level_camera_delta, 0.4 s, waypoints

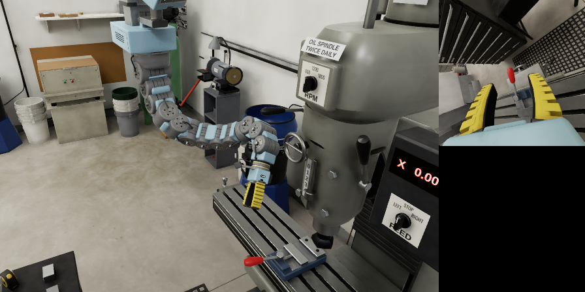R 118 728 913, -26 77 -59, -26 53 81, 63. Base. Camera 1869, 0 47 88, 100 -1 0

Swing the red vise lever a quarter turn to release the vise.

R500566500500500500499 B500500500
